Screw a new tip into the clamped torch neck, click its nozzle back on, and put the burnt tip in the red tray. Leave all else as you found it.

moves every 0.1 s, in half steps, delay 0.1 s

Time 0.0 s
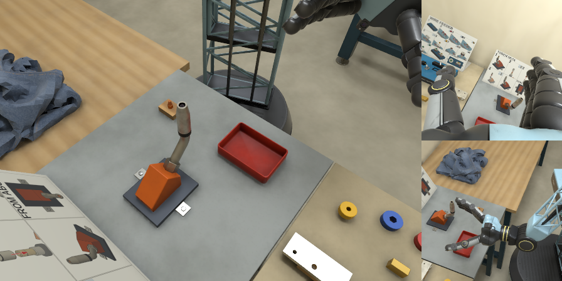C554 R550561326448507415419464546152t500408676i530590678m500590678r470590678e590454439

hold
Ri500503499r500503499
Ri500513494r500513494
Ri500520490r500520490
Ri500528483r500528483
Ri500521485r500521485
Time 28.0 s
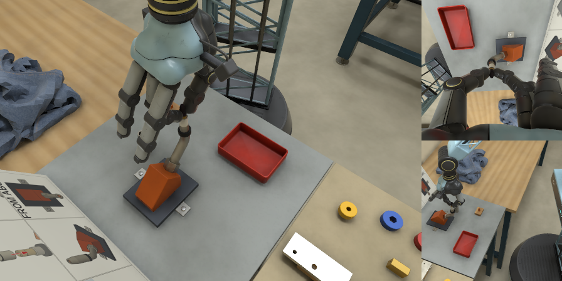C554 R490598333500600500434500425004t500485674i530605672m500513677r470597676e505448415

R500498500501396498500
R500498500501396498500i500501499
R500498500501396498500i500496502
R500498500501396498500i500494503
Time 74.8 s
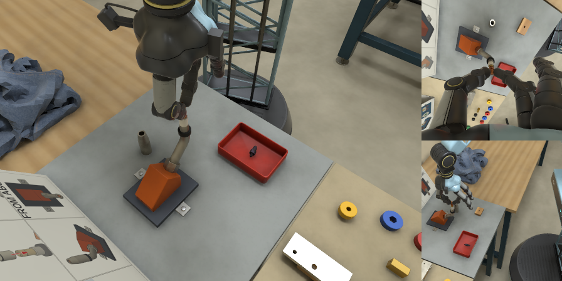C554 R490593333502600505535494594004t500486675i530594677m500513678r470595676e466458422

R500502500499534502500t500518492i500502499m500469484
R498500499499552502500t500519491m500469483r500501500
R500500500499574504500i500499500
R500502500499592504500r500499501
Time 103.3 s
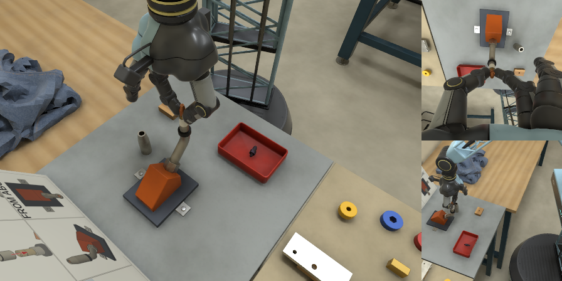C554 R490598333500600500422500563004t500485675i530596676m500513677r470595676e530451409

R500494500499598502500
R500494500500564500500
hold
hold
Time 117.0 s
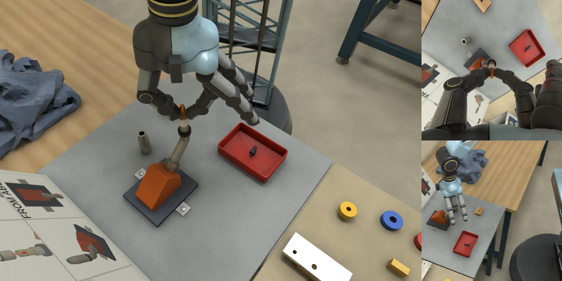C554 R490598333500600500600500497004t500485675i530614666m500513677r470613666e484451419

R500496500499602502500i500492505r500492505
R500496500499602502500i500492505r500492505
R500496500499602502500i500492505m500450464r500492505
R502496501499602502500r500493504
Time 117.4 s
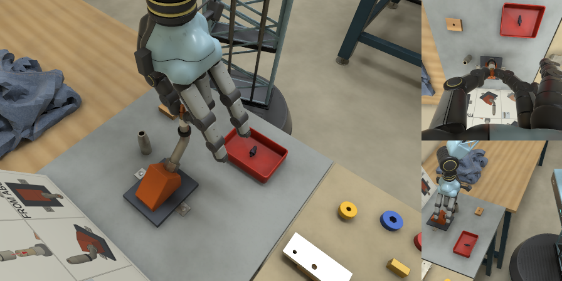C554 R489598333500600500572500431004t500485675i530604672m500512677r470604672e492449417

R502496501500600500500
R500496500500600500500
R502496501502602501500
R502496501502602501500
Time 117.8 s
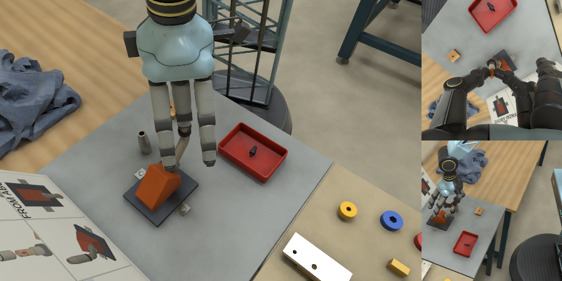C554 R489598333501600500508500400004t500485675i530600675m500513677r470598675e501448416

R502496501500602500500
R502496501499602502500
R503496500500602503500
R503496500502602501500
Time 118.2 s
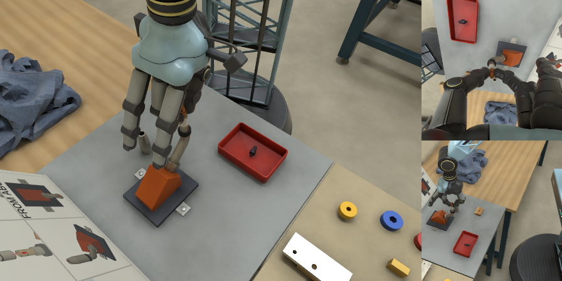C554 R489598333500600500446500416004t500485675i530599675m500513677r470598675e510448414

R500496500500602500500
R502494501500602500500
R502494501500602500500
R501496498500602500500
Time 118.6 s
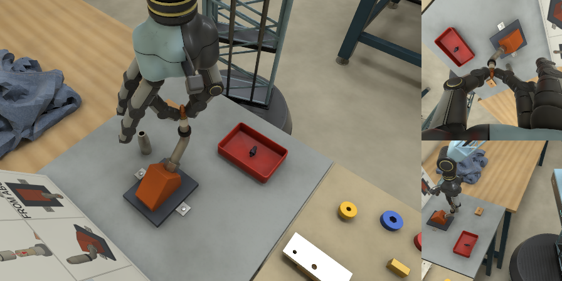C554 R490598333500600500402500483004t500485675i530599675m500513677r470598675e519448412

R501494498500598500500
R501494498500578500500
R501494498500556500500
R500494500499542502500
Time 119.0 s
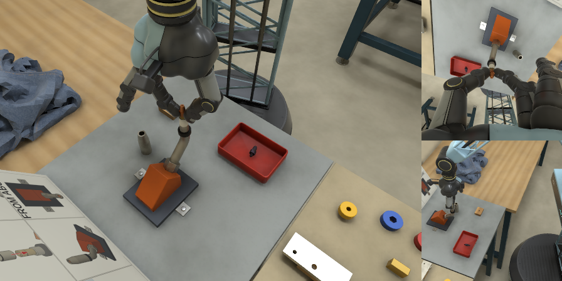C554 R490598333500600500410500544004t500485675i530599675m500513677r470598675e527450409

R500494500500538500500
R500494500500536500500
R500494500500538500500
R500494500500538500500
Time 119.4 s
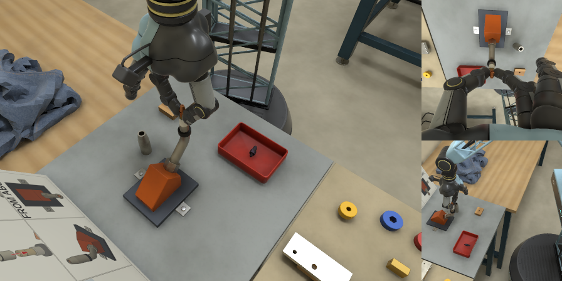C554 R490598333500600500426500567004t500485675i530599675m500513677r470598675e530451409

R500494500500538500500
R500494500500538500500
R500494500500538500500
R500494500500540500500
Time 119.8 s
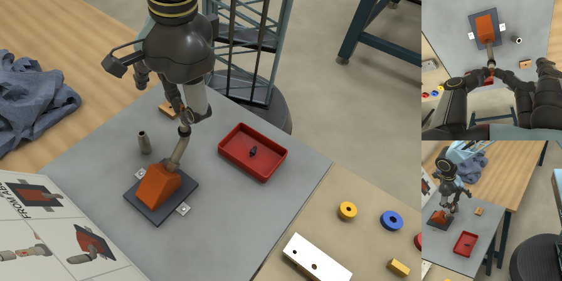C554 R490598333500600500447500585004t500485675i530599675m500513677r470598675e534452408

R500494500500538500500
R500500500500490500500
hold
hold
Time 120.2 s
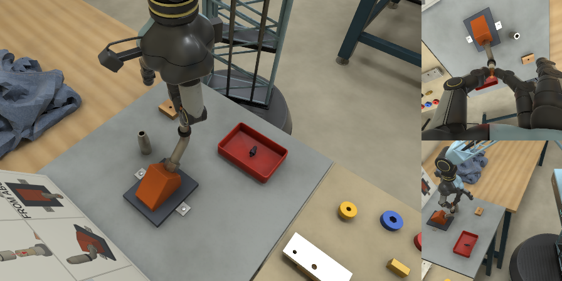C554 R490598333500600501453499588005t500485675i530599675m500513677r470598675e536453407

hold
hold
Rt500523488m500464479r500499500
R499500502500498500500t500506498m500490497r500499500
R499500502500496500500t500499500m500500501r500501500
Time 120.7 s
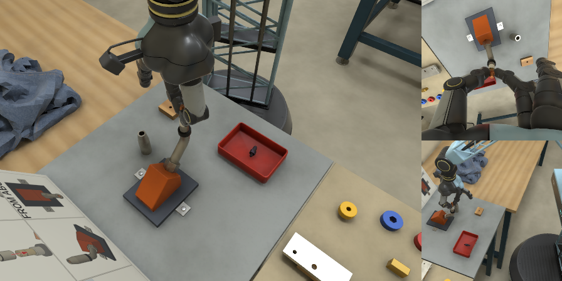C554 R490598333500600501451499587005t500485675i530599675m500513678r470598675e535453407

Rm500501500r500501500
R500500500498496499500t500500499
R500498500t500500499m500500499
R499480502500498500500t500497499m500502499
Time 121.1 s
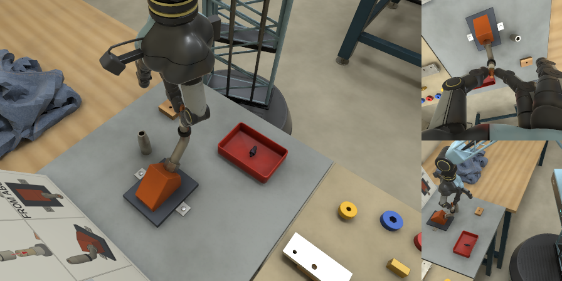C554 R490598333500600501449499586010t500482675i530599675m500516678r470599675e535452407

R499460502t500492500i500510494m500508499r500511494
R499444504498496499500t500487500i500517489m500511500r500518488
R498444509495490496500t500487501i500518488m500512501r500518488
R495458516488476496500t500488501i500513491m500512501r500514489
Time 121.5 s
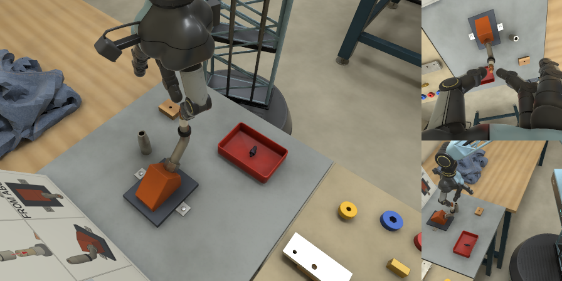C554 R490591333500600500447500585023t500476675i530608670m500522677r470608670e535449411

R492478527484464495500t500491500i500509492m500509500r500510492
R490494533479456494500i500505495m500506500
R489504534476454495500t500497500i500505496
R487508533477456497500r500503497
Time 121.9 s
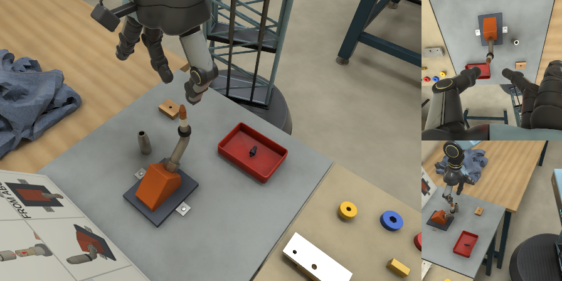C554 R488586338504599490430510570046t500464676i530619662m500534678r470622660e527441422

R487512527477460500500
R487516520480466500500i500505496
R485520516482470501500r500503497
R483520515482470501500i500502498r500504496
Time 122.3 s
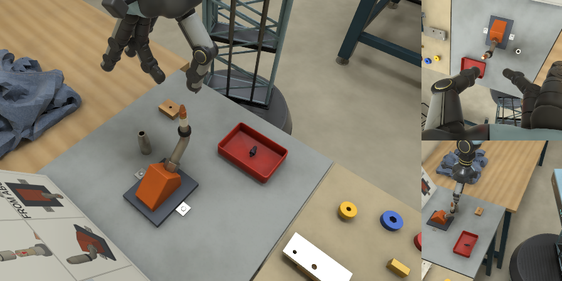C554 R486588343509597477414519547048t500463676i530622659m500535678r470622659e516437430

R483520515482470501500e451500511
R480524513482472501500e455504503
R481528508483474502500
R480530507484476505500
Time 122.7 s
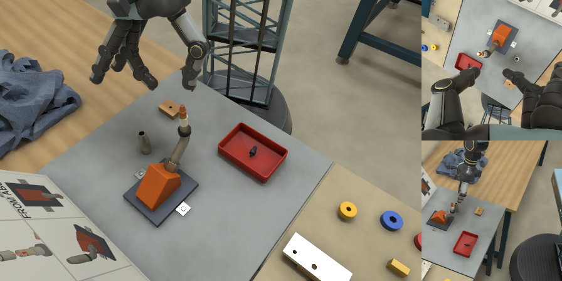C554 R482592346515593467405523523048t500463676i530625657m500535678r470622660e506437432

R478528509482476504500
R478526509482476504500
R478530506482476504500
R476534505482478507500
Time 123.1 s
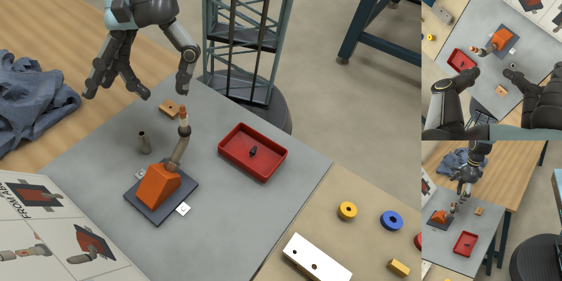C554 R478598347518589459402521503048t500463676i530625657m500535678r470622660e493439433

R476536505482478507500
R475534503482478507500
R475536503481478505500
R475536503480478507500
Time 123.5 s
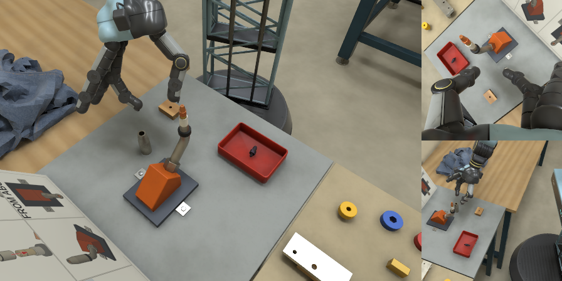C554 R473605347521585451402516485048t500463676i530625657m500535678r470622660e478445433

R472540504478476509500e453536479
R470542503477476510500e472538461
R470544500477476510500e479542451
R469542501479478511500e476542456
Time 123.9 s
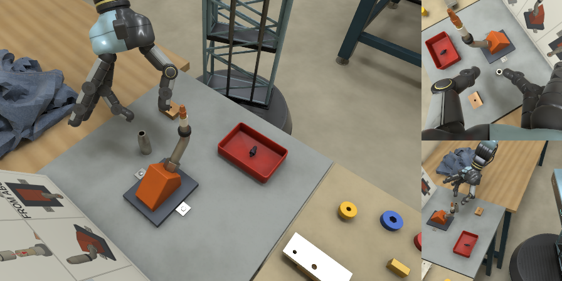C554 R468613348525578443406506467048t500463676i530625657m500535678r470622660e468452429

R472538504481480511500
R480528503486486509500
R490514503491494506500
hold
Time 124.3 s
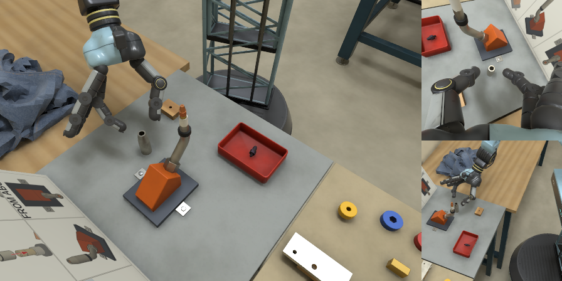C554 R462621348528573437411494454048t500463676i530625657m500535678r470622660e462460422

hold
hold
R501508496t500503500m500497500r500503497
R506518492t500505500m500495500
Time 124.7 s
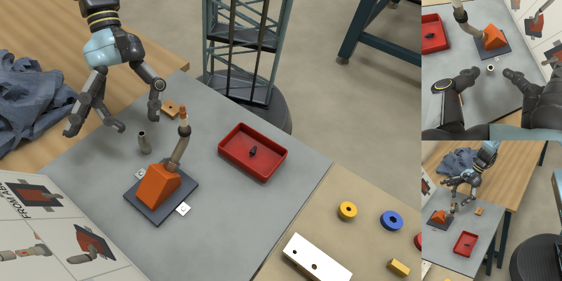C554 R462621348527572436412493454048t500463676i530625657m500535678r470622660e461461422

R509530489m500495500
R508536486t500505500m500495500
R510540487t500504500m500495500
R509538489t500504500m500495500
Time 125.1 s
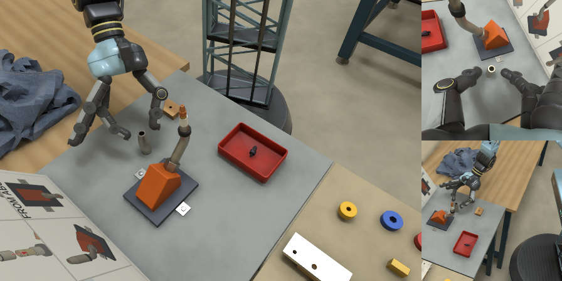C554 R463627346528572436412493454038t500467676i530625657m500529678r470621661e459465418

R505530494t500504500m500495500
R501522498500500500500t500504500m500495500
R500512500t500504500m500495500
R500508500t500504500m500495500
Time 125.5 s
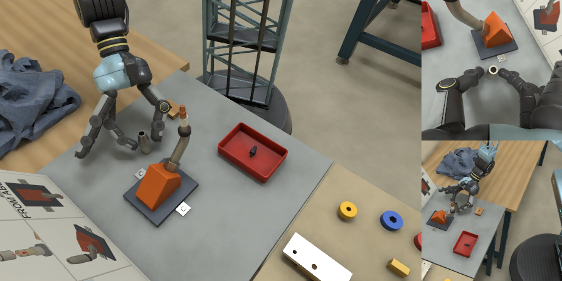C554 R464633344528572436412493454028t500472676i530625657m500523678r470621661e457471414

Rt500504500m500500499
Rt500504501m500501500
Rt500501500
Rt500511496i500497503m500477492r500502498
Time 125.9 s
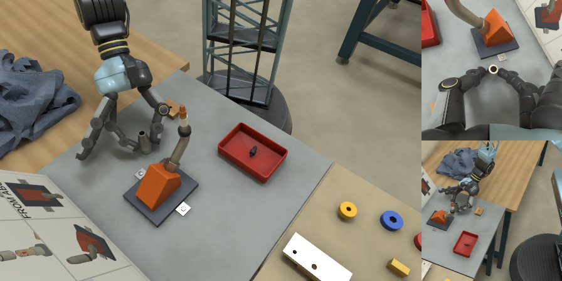C554 R464634344528572436412493454023t500476676i530625657m500522678r470621661e457472413

Rt500525488i500493506m500458479r500499501
Rt500535481i500493506m500448466r500495504
R500498500t500533483i500492506m500452470r500493506
R500482500t500528486i500492506m500457476r500491507
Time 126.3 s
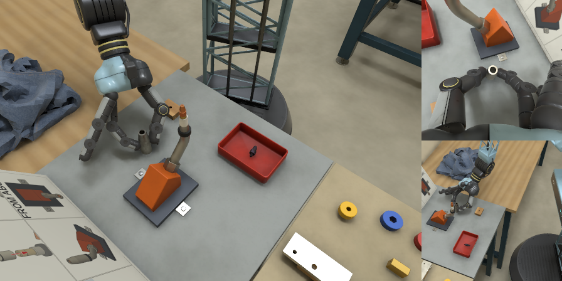C554 R464635344528572436412493454017t500478675i530619662m500518677r470618663e457472413

R500462500t500523490i500492506m500464482r500492506
R506434499t500517493i500492505m500472487r500491506
R514414495i500492505r500495503
R523400490500502500500t500521491i500492505m500466483r500499501
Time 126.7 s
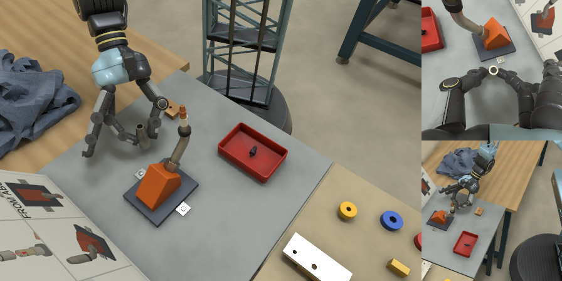C554 R465628344528572436412493454017t500478675i530610669m500519678r470608670e460466417

R533394487500504500500t500525489i500492505m500461479r500503498
R538390484500504500500t500529486m500457475
R542390482500504500500t500532484i500497501m500453471
R546394480500504500500t500535481m500449466
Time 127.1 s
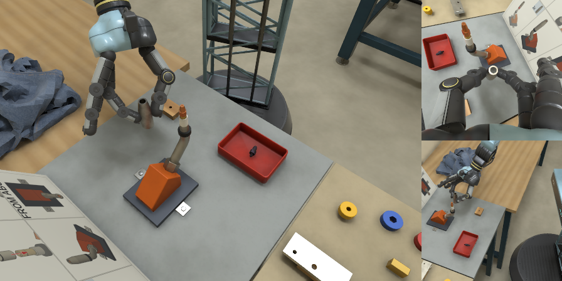C554 R470606342526572435410493456017t500478675i530601674m500518677r470604673e473450428

R549402479501506498500i500499500
R553418477500506500500t500534482i500497501
R554438476498504499500i500496502r500504497
R546468480498504499500
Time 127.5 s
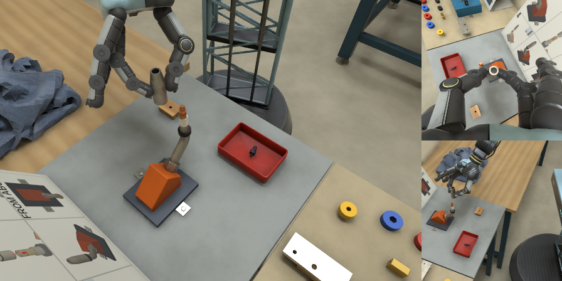C554 R480586338523572435409493460016t500479674i530598675m500519677r470604673e488438439

R534494486
R519516492500502500500
R510528497
R503530500
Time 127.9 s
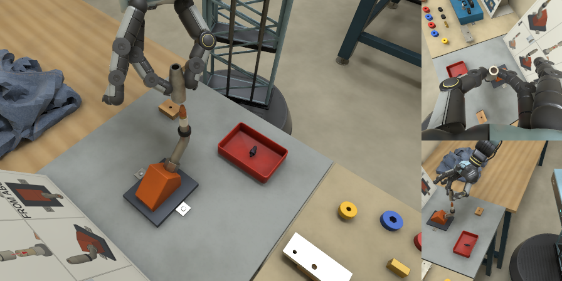C554 R488583334522572434408493462016t500479674i530595676m500519677r470602674e493436440

R500526500
R500514500
hold
hold
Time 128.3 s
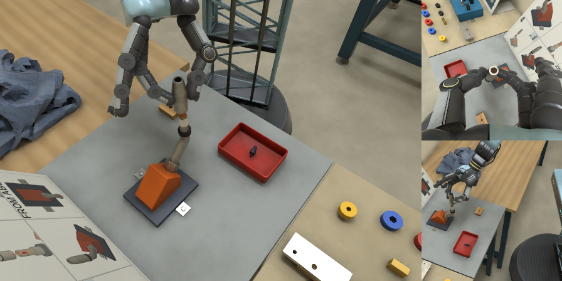C554 R488588334522572434408493462016t500479674i530595676m500519677r470602674e491439436

hold
R500500500
R500502500
R500506500
R500510500
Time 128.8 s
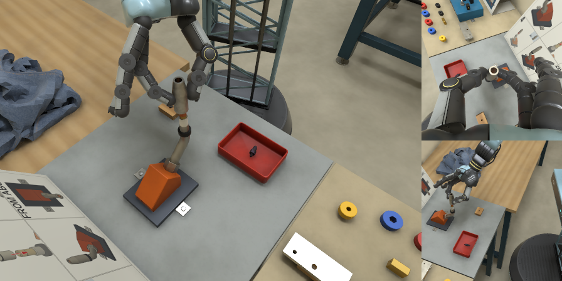C554 R488589334522572434408493462016t500479674i530595676m500519677r470602674e491439436

R500512500
R499512502
R499512502
R499512502
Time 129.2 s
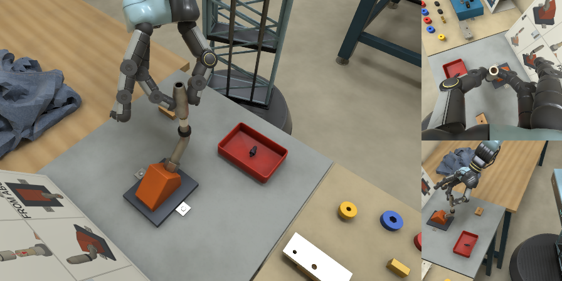C554 R488591334522572434408493462016t500479674i530595676m500519677r470602674e490440434

R500512500
R500512500
R500510500
R499510502
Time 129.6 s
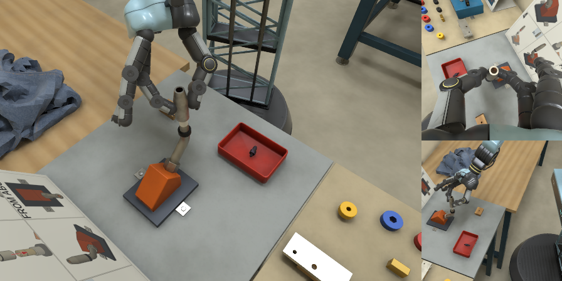C554 R488594334522572434408493462016t500479674i530595676m500519677r470602674e489441432

R499510502
R500512500
R500512500
R500512500
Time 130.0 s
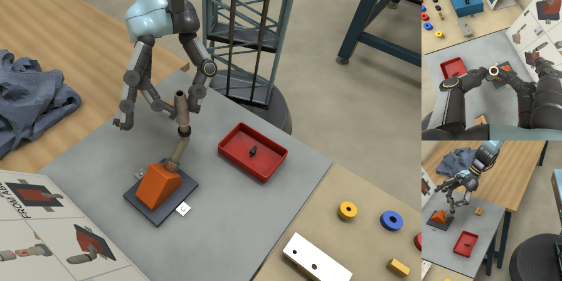C554 R488596334522572434408493462016t500479674i530595676m500519677r470602674e489442430

R499512502
R499512502
hold
R497502500
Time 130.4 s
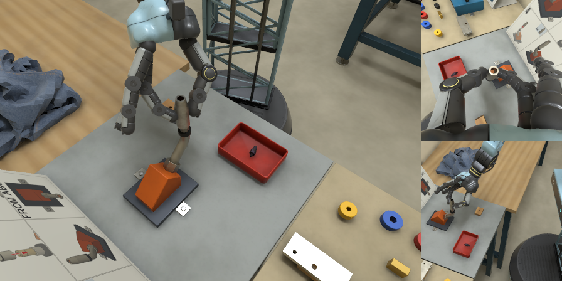C554 R488599334522572434408493462016t500479674i530595676m500519677r470602674e488444427

Rt500533483i500499500m500448465
hold
hold
R500504500
R500508500
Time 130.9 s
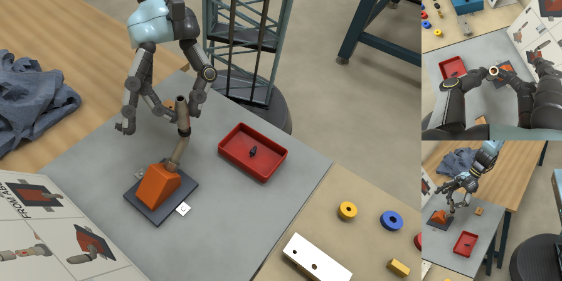C554 R488599334522572434408493462016t500479674i530594677m500519677r470602674e488444427

R500510500
R500510500e492508494
R500514500
R500516500
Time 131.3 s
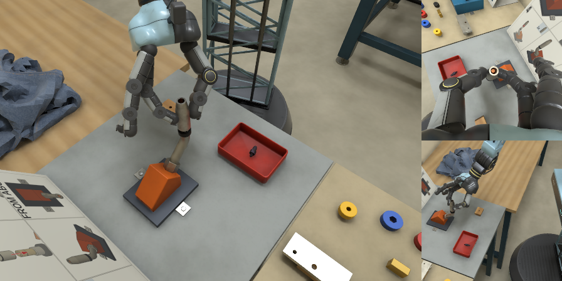C554 R489600334522572434408493462016t500479674i530594676m500519677r470602674e487445426

R500516500
R499516502
R497518500
R499518502
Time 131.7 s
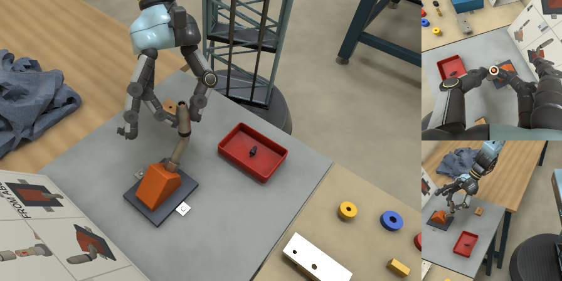C554 R489602334522571434408493462016t500479674i530594676m500519677r470602674e486446425

hold
hold
R497510500
R497504500
R499500502
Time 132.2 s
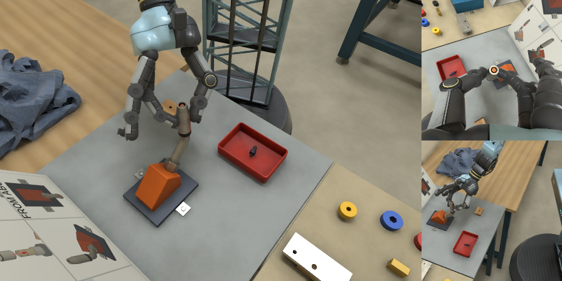C554 R489602334522571433408493462016t500479674i530594676m500519677r470602674e486446424

R499496502
hold
hold
Rt500531484m500452470
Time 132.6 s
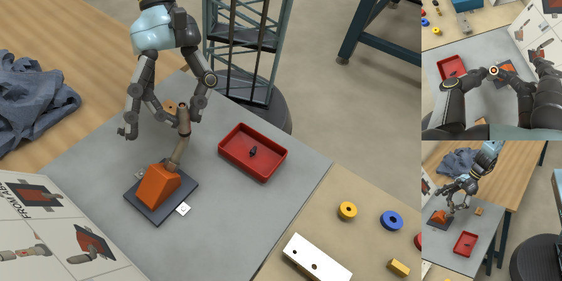C554 R489602334522572434408493462016t500479674i530594676m500519677r470602674e487446425

R499498502499498502500t500514494m500476490r500503499
Rt500499500m500499500r500501500
R499498502498498503500m500500501
R499498502499496504500m500500499r500498501
R499496502t500500499m500500499r500499500
